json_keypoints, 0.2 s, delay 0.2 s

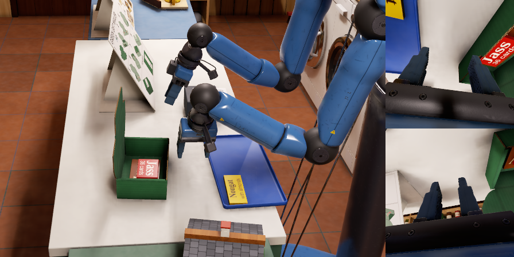R 511 -194 145, 37 -4 -93, 10 100 -1, 30. L 465 49 101, 6 -34 -94, 100 4 5, 66. Base. Camera 661 1436 1017, -12 -85 -51, -99 12 3
{"right": {"points": [466.1, -189.2, 256.0, 508.6, -219.1, 145.0, 513.5, -169.6, 144.8]}, "left": {"points": [458.5, 89.4, 213.8, 508.4, 50.7, 103.0, 422.3, 47.2, 99.0]}, "base": [0.0, 0.0, 0.000]}

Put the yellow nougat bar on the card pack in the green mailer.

{"right": {"points": [466.4, -189.3, 255.8, 508.9, -219.3, 144.8, 513.9, -169.8, 144.5]}, "left": {"points": [375.3, 139.5, 185.2, 425.1, 97.3, 75.6, 339.6, 85.2, 75.4]}}
